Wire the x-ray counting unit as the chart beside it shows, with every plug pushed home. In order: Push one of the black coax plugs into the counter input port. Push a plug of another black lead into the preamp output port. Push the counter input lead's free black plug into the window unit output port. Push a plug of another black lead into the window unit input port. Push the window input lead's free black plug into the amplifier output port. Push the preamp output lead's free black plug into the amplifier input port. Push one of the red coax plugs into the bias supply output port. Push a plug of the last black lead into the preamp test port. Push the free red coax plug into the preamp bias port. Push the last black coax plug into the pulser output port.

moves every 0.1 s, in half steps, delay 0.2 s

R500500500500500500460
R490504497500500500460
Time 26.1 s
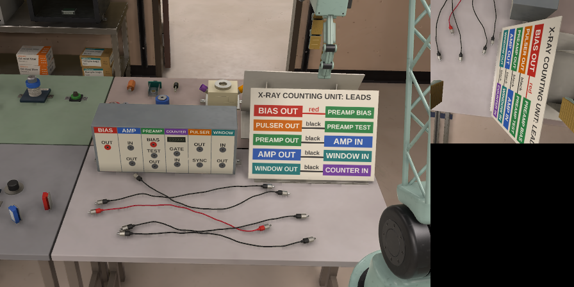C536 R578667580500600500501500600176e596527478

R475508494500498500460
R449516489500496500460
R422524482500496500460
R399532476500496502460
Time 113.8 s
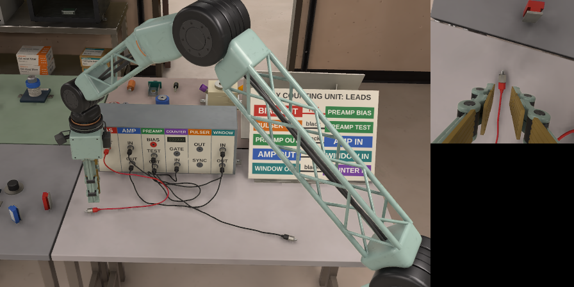C536 R414755534496600499484500599028e500603484

R500506502
hold
hold
R500508500
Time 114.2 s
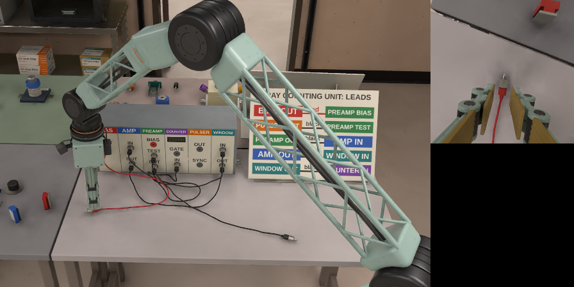C536 R414760534495600499478500598028e499605486

R500518500
R500524500
R502524500
R502522500
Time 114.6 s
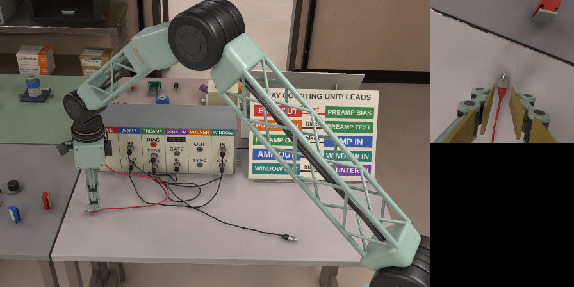C536 R414763534495600499478500598028e498606486

R500520500500500500473
R500512500
hold
hold
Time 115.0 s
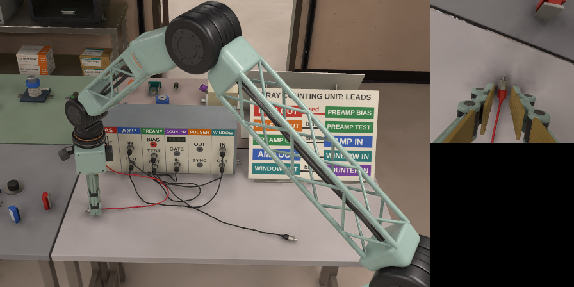C536 R414767534495600499478500598024e496608487

hold
hold
R500496498
R500484496
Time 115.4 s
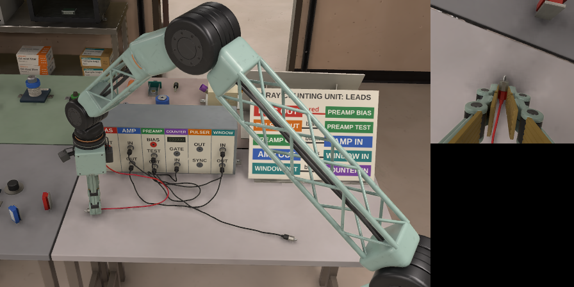C536 R414767534495600499478500598013e496608487

R503468490
R512450475500504500500
R522438462500512498500
R536434454500526498500
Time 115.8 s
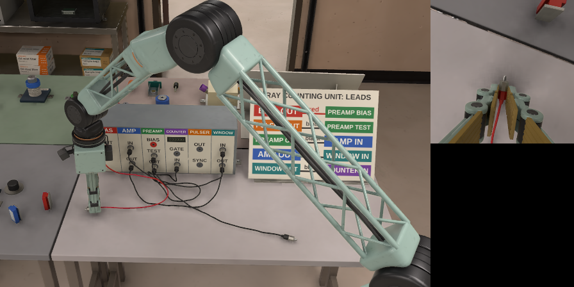C536 R414764533495600499478500598013e498606486

R546440457498540498500
R558444472498556498500
R565446491498568496500
R568454517498574496500
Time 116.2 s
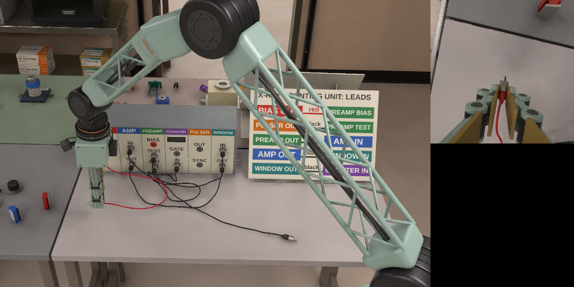C536 R422750524494600501501499600013e509590476

R566462540498576496500
R562470556498574496500
R555474567498576498500
R548482574500576498500
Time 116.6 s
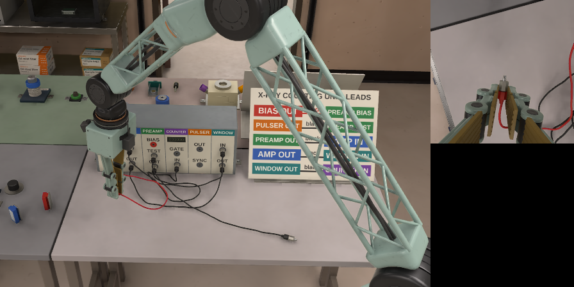C536 R435741527495600503546500589013e517583475

R542488578500576498500
R536492581502574498500
R534494583502570498500
R529498586502562498500
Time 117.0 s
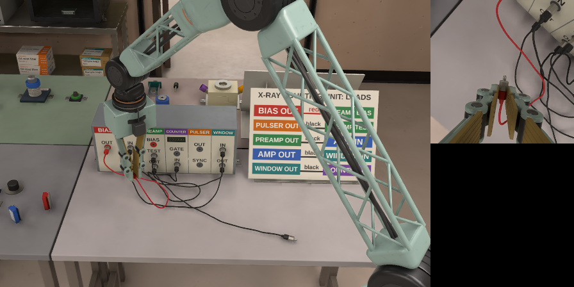C536 R445737541496600503586501551013e524582481

R527502586502550498500
R520508582504532500500
R513512573504518500500
R507514554
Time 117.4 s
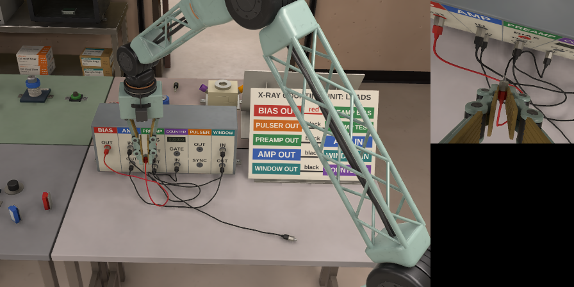C536 R453736561500600503600500504013e526587493

R503512532
R501508514
hold
hold
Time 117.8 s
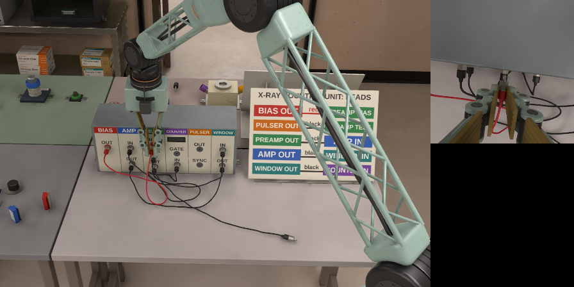C536 R455739571500600504600500499013e525590498

hold
R499500506
R499500512
R500500516
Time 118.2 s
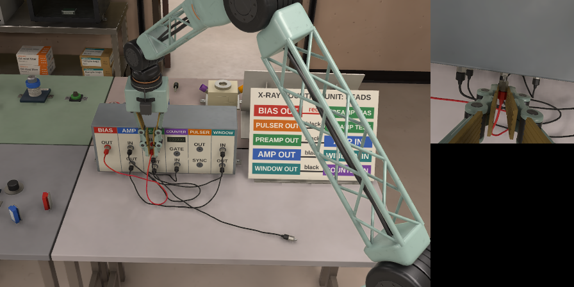C536 R455739571500600505600500499013e525590498

R500500516
R500500518
R498500524
R499500532
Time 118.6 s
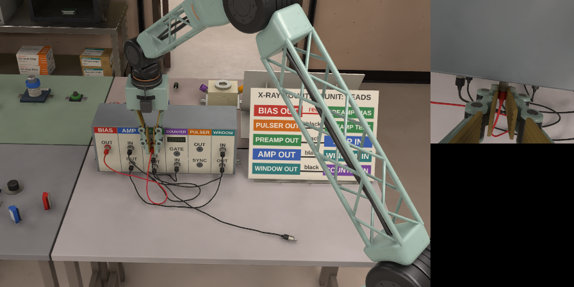C536 R455739574500600504600500499013e525592500

R498500536
R497500534
R497500526
R497500510
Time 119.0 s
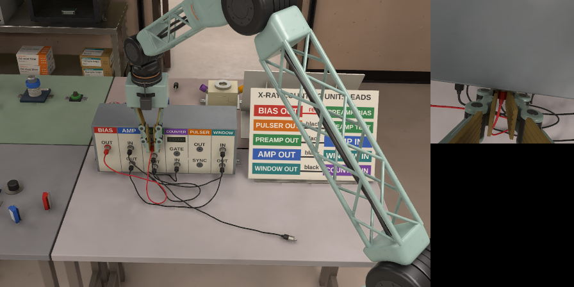C536 R455739576501600502600499499013e525594502

R497500494
R499500492
hold
hold
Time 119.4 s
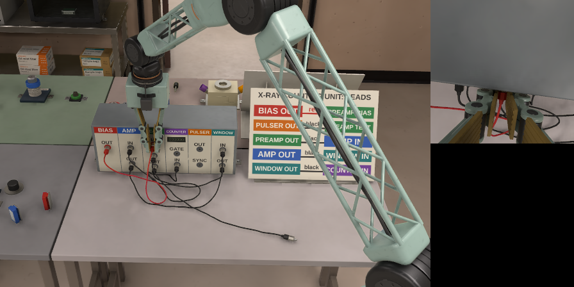C536 R455739576500600505600500499013e525592500

R500500500500500500500 B500500500
hold
hold
hold
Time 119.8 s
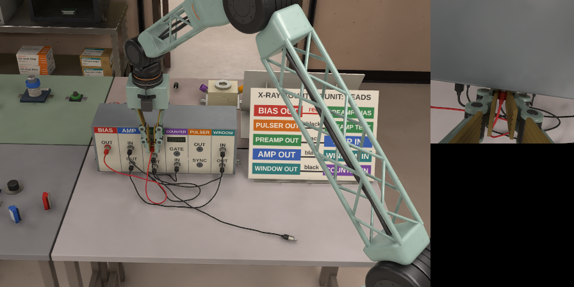C536 R455739576500600505600500499013e525592501

R500500500500500500514
hold
hold
hold
hold
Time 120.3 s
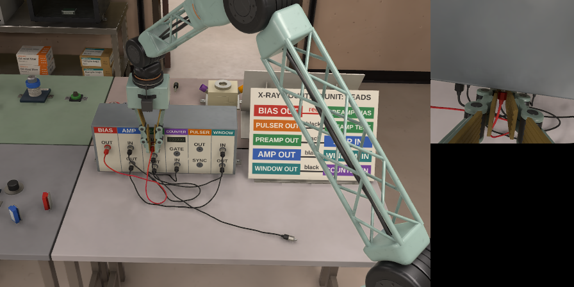C536 R455739576499600505600501500025e526592501

hold
R502494498
R505482493
R519470484500500498500
R547468465500502498500
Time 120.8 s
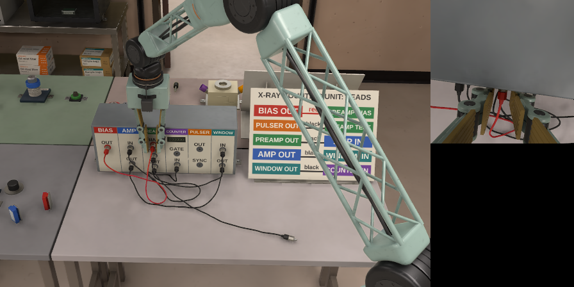C536 R455739576499600505600501500028e526591500

R573474448500506500500
R594488438500514500500
R602502435500526498500
R604512433500542498500
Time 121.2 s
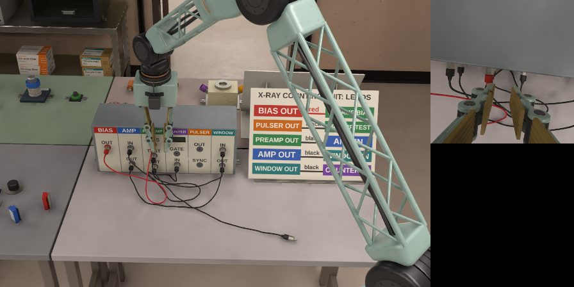C536 R466733567499600506600501497028e536580491

R604516433498554498500
R604518435498562496500
R604522437497566494500
R604522435499568494500
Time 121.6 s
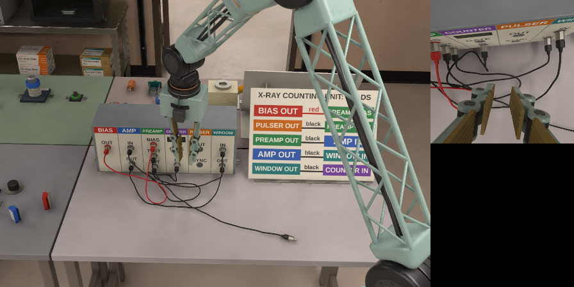C536 R485735555500600507596502471027e545572484

R604524437499568494500
R604524437497568494500
R602526437497568494500
R602528437497568494500
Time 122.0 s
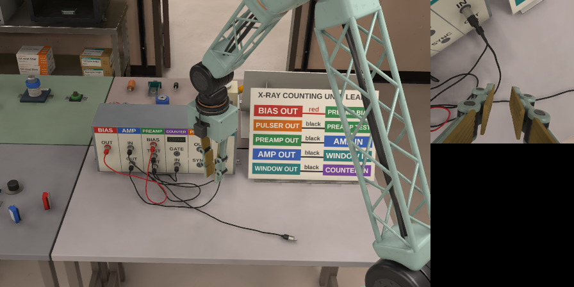C536 R509740539504600507566502425028e556564477

R602530437499566494500
R602532437497568494500
R600532438497566494500
R598536440497564494500
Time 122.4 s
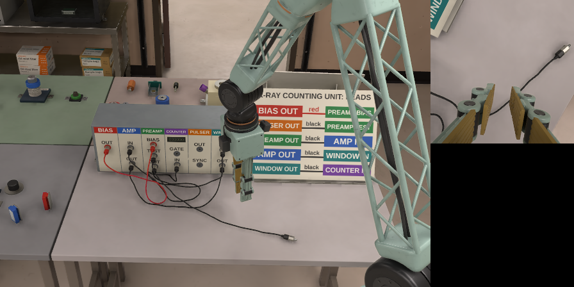C536 R531747526508600504523502403027e563561474

R591540445497560494500
R576540454497548494500
R555536466495534494500
R532530481498518496500
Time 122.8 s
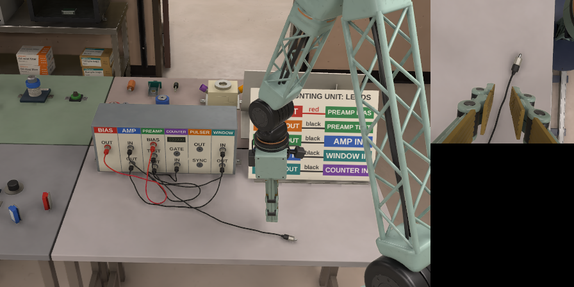C536 R548753514509600499483501402028e567561476

R515522492498508496500
hold
R500504500
hold
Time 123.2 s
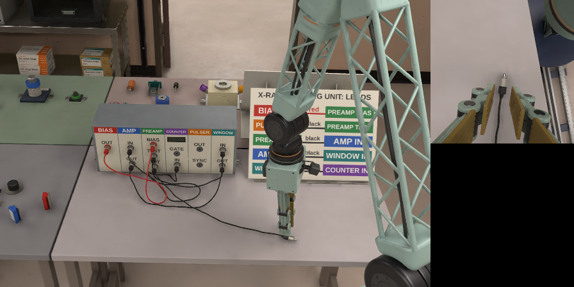C536 R556760509510599496466500406028e567563482

hold
hold
R500508500
R500518502
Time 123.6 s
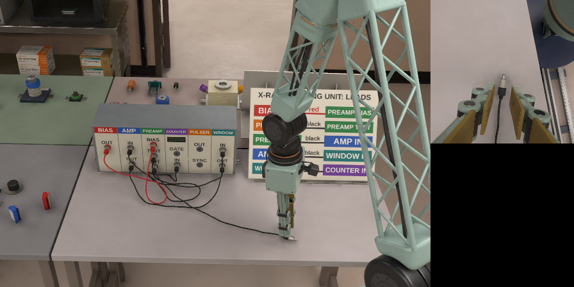C536 R556760509511599496466500406028e566564482

R500524502
R500524500
R498522500
R498518500502498500473
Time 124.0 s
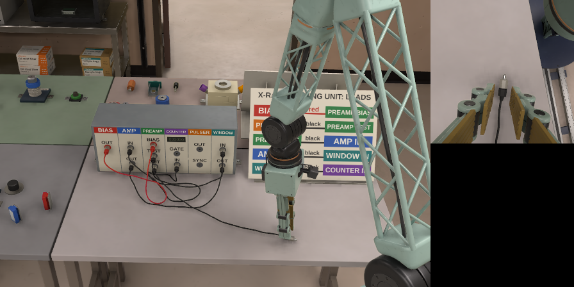C536 R556764509511599496466500406028e563567487

R500510500
R500504500500500500500
hold
hold
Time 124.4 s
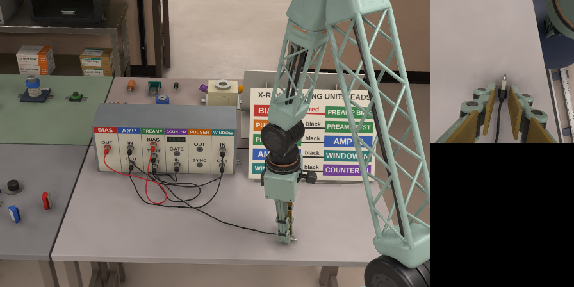C536 R556767510512599496467500406014e561568489

hold
R500498500
R500484500
R496468502
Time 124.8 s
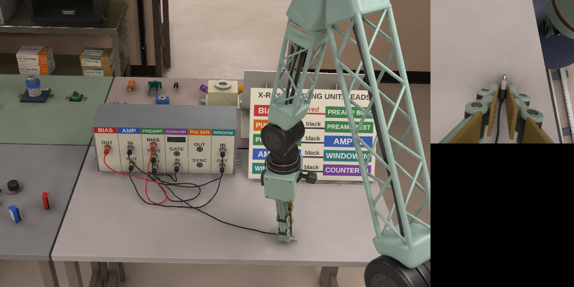C536 R556767510512599496467500406013e561568489

R485446512500496500500
R470432525500490500500
R457432534500476500500
R444442546500462500500
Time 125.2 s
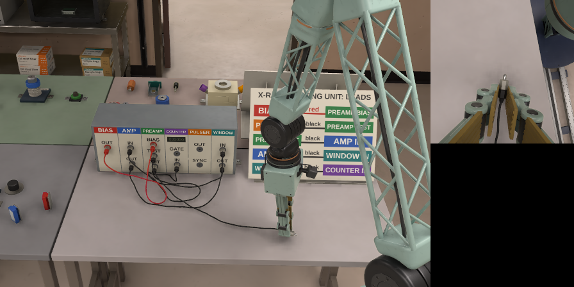C536 R554758511511599497469500405013e567562479

R437454551498448500500
R433462555500438500500
R433468557500432500500
R431470557502430502500
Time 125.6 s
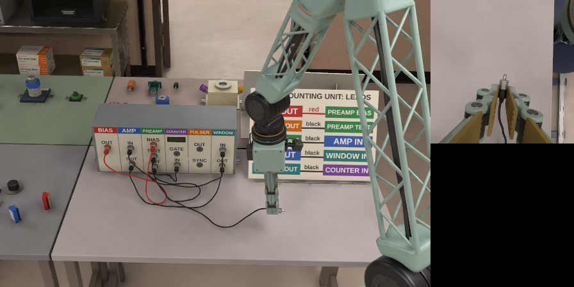C536 R543747521512599499499499400013e566560474

R432476559502432502500
R429478557502432502500
R428482560502430502500
R430484559500430504500
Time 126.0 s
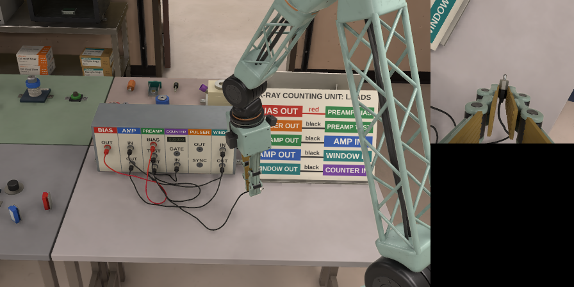C536 R528740533512599505547499412013e561562474

R430488561500432504500
R430490561502432504500
R430492561502432504500
R430496563502434504500
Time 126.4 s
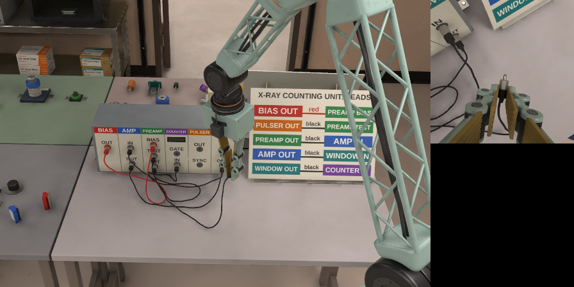C536 R514737546508599509584498446013e556565479

R432504565502442504500
R436510565502454504500
R446520564502470504500
R458528559504484502500
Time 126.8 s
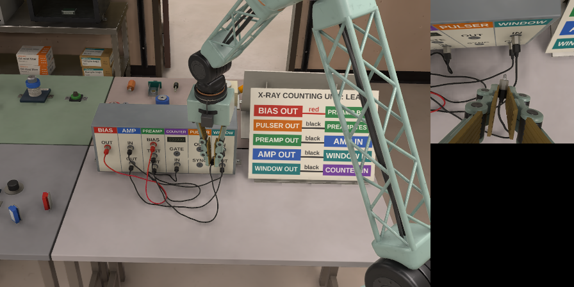C536 R499737559503599510599499488013e550571486

R476528543504494502500
R490522525
hold
R502504502
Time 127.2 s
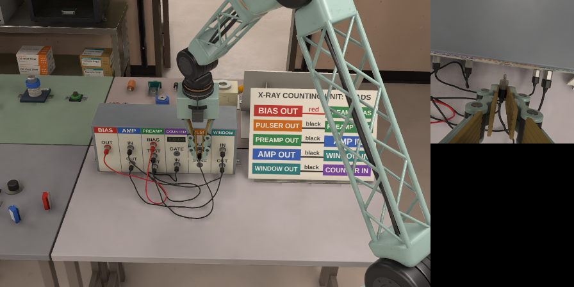C536 R492741569502599511600498499013e545576493

hold
hold
R501502506
R499502510
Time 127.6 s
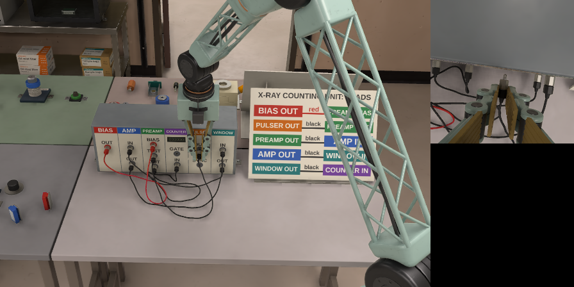C536 R492742571500599512600500499013e545577494

R499502514
R501500514
R502500520
R501500526
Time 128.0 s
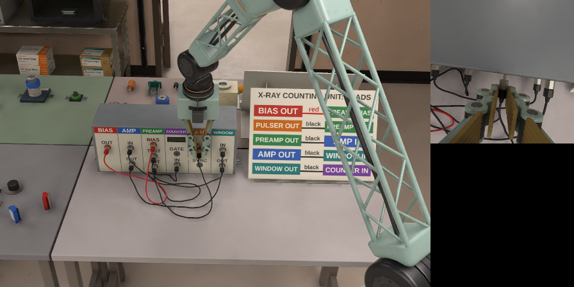C536 R492743573501599512600499499013e545578496

R499500534
R498502536504500502500
R498504536
hold
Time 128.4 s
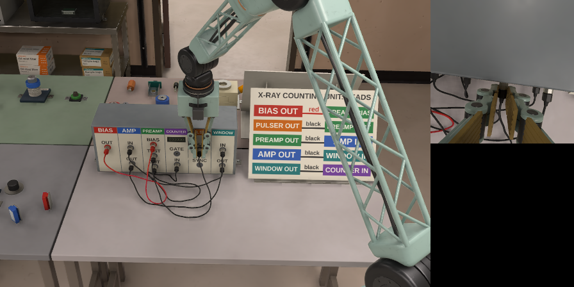C536 R492742574501600509600499500013e545579498

R497502510
R497502494
R499502492
hold
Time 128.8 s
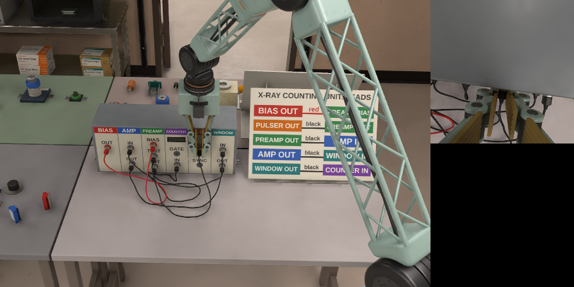C536 R492743575500600509600500499013e545579498

hold
hold
hold
R500500500500500500500 B500500500
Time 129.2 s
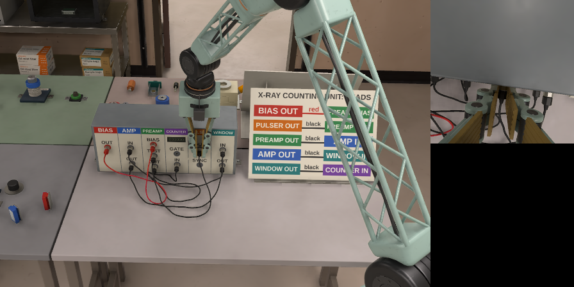C536 R492743575499599512600501500013e546578497

hold
hold
hold
hold
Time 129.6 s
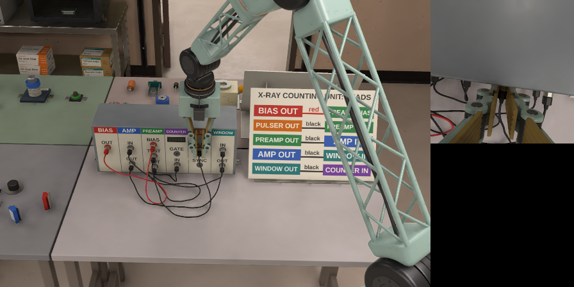C536 R492743575499599511600501500013e546578497

hold
R500498500496498502500
R500500500500500500514
hold
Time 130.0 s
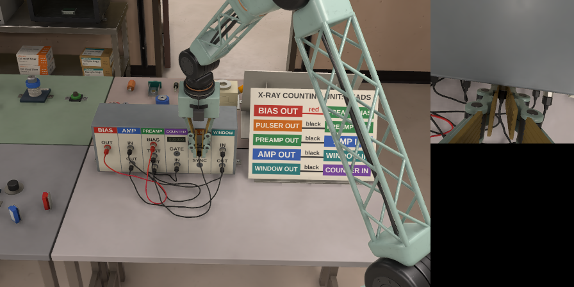C536 R492743575499599511600501500013e546578497

hold
R500500500500500500500
hold
hold
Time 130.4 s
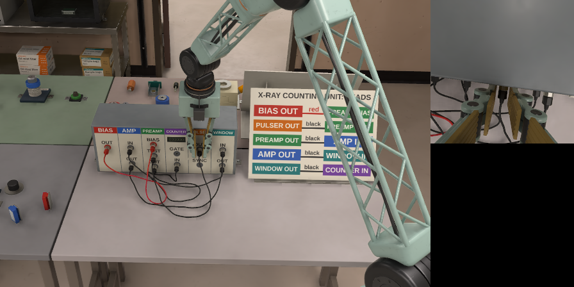C536 R492743575499599512600501500028e546578497

R500492498
R499478494502500498500
R500454480
R500426458
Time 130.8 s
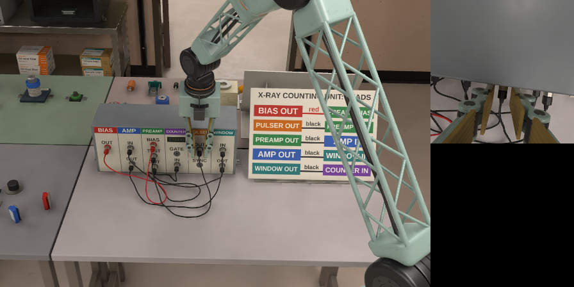C536 R492742575499599512600501500028e546578497

R501410434500502500540
R499414414498502500540
R500434403498500498540
R501456407498500498540
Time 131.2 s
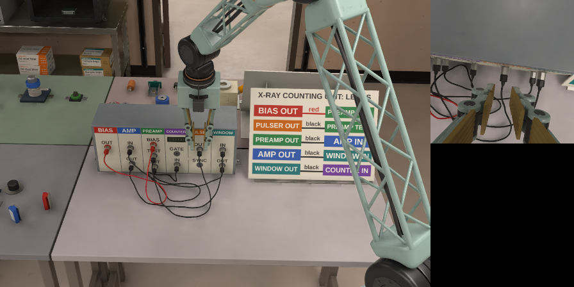C536 R492726564499599513600501499028e553567481

R500478424496500498540
R501492448496500498540
R501500470496500498540
R501500486496500498540
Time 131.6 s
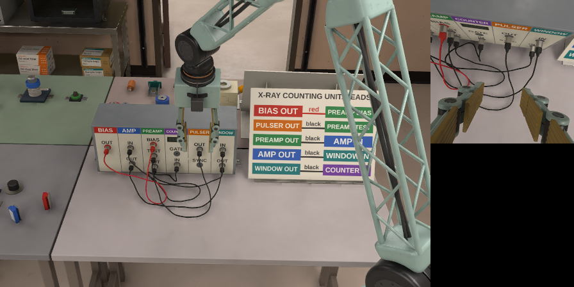C536 R492718547500599514600500499068e557561468

R500502498496500500540
R500502500496500500540
R500500500498500500540
R500502500500500500540
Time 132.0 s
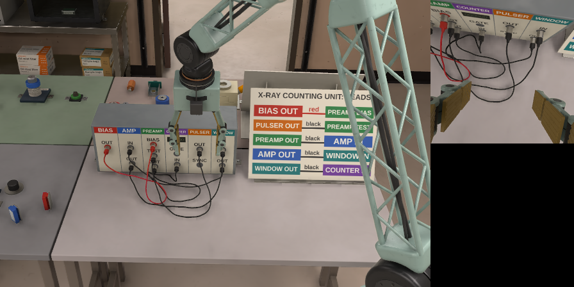C536 R492718544500599513600500499111e557561468

R500500500500500500537
hold
hold
hold
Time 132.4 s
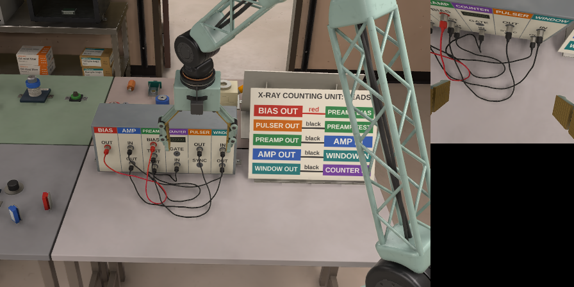C536 R492718544500599512600500499175e557561468

hold
hold
hold
hold
